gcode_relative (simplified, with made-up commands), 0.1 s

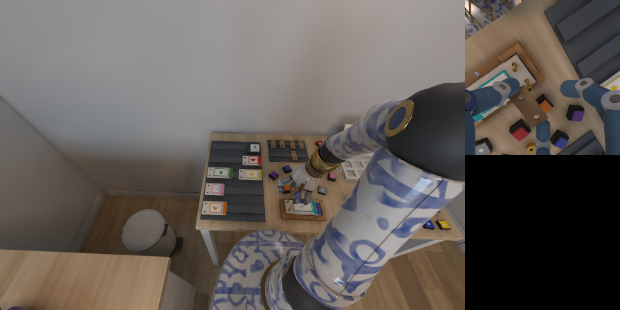R 364 -49 100, 2 25 -97, 89 44 13, 55, tips 0 -37 147, 27 16 145, -33 20 146. Base. Camera 16 153 743, 62 1 -78, 2 -100 0

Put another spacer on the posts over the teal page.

G91 G1 X-8.7 Y2.8 Z-3.4 A0.0 B0.0 C0.0 S40.1
